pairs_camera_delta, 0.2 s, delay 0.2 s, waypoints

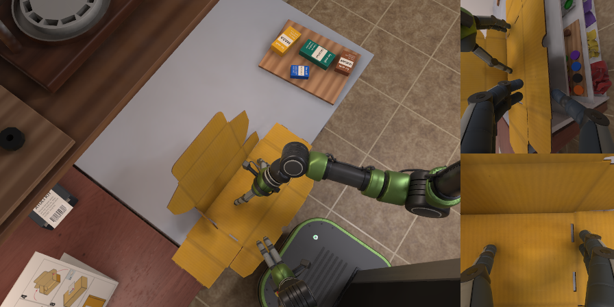R 64 90 1262, -30 7 95, 54 -81 24, 126, tips 0 -76 145, 12 74 147, -12 75 146. L 108 284 1201, -36 -55 76, 34 68 65, 44, tips 0 31 145, 12 -30 147, -12 -30 147. Base. Camera 1994, 0 -31 -95

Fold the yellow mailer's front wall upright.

R: position x=+2 y=+3 z=+8 rotation rx=+0.4 ry=-0.4 rz=-0.1 thumb thumb_x=+0 thumb_y=+1 thumb_z=+0 index index_x=+0 index_y=+0 index_z=+0 middle middle_x=+0 middle_y=-6 middle_z=+2 | L: position x=-19 y=-22 z=-39 rotation rx=-0.7 ry=+0.2 rz=-0.1 grip=-11 thumb thumb_x=+0 thumb_y=+0 thumb_z=+0 index index_x=+0 index_y=+0 index_z=+0 middle middle_x=+0 middle_y=+0 middle_z=+0 | base forward=+0 left=+0 turn_left=+0.0
